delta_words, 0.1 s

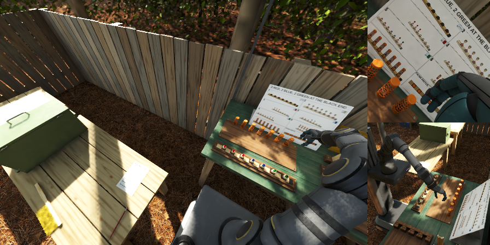R 628 558 333, 1 100 2, 52 -2 86, 33, tips 12 16 105, 20 62 106, 5 62 105. Base. Camera 725, 0 77 64, 100 0 0

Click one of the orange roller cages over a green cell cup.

R right 30 down 29 away 50 tipaway 0 open 1t500499500i500500500m500500500 B500500500
